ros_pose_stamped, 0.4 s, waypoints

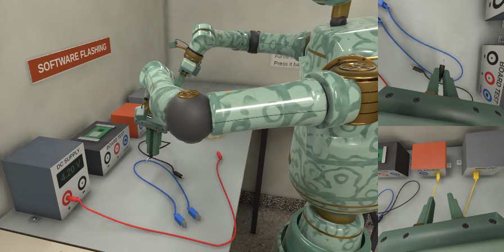R 578 -189 169, 47 11 -88, 22 -98 -1, 30. L 544 140 85, 7 9 -99, 95 -30 4, 10. Base. Camera 244 851 511, 24 -88 -42, -97 -26 0
right_pose: {position: {x: 0.5777, y: -0.1891, z: 0.1694}, orientation: {x: -0.963, y: -0.104, z: -0.246, w: 0.031}}
right_gripper: {position: 0.0299}
left_pose: {position: {x: 0.5441, y: 0.1396, z: 0.0848}, orientation: {x: -0.805, y: -0.590, z: -0.056, w: 0.014}}
left_gripper: {position: 0.0104}
base: {forward: 0.0000, left: 0.0000, turn_left: 0.000}

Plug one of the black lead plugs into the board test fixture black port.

right_pose: {position: {x: 0.5778, y: -0.1890, z: 0.1693}, orientation: {x: -0.963, y: -0.104, z: -0.246, w: 0.031}}
left_pose: {position: {x: 0.5788, y: 0.1471, z: 0.0811}, orientation: {x: -0.910, y: -0.398, z: -0.116, w: -0.015}}
left_gripper: {position: 0.0000}
base: {forward: 0.0000, left: 0.0001, turn_left: 0.001}
